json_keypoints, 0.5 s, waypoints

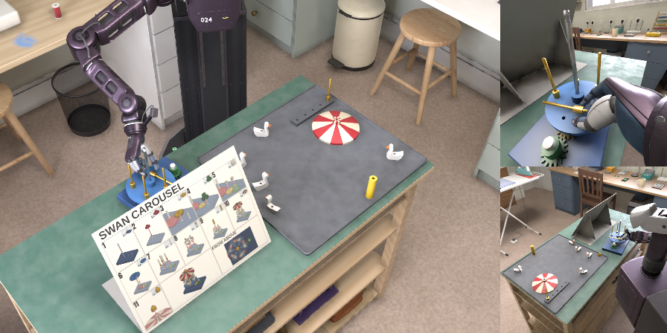R 617 -254 873, 45 52 -73, 75 -66 0, 11, tips 13 22 104, 13 56 105, 6 36 63, -8 34 55, -18 33 50. Base. Camera 1839 -175 2197, -67 11 -74, 16 99 0
{"arm": {"points": [562.3, -316.2, 960.8, 604.8, -244.0, 873.5, 628.4, -264.8, 873.4], "thumb": [12.7, 22.3, 104.5], "index": [12.6, 56.3, 105.4], "middle": [5.7, 36.5, 62.7], "ring": [-8.1, 33.9, 55.4], "little": [-18.0, 32.9, 49.8]}, "base": [0.0, 0.0, 0.000]}

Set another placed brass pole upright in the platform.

{"arm": {"points": [564.3, -313.0, 960.7, 607.4, -241.8, 872.8, 631.2, -263.5, 872.7], "thumb": [11.9, 21.1, 104.5], "index": [13.1, 55.6, 105.7], "middle": [5.7, 36.5, 62.8], "ring": [-8.1, 33.9, 55.5], "little": [-17.8, 32.9, 49.8]}, "base": [0.1, 0.0, 0.000]}
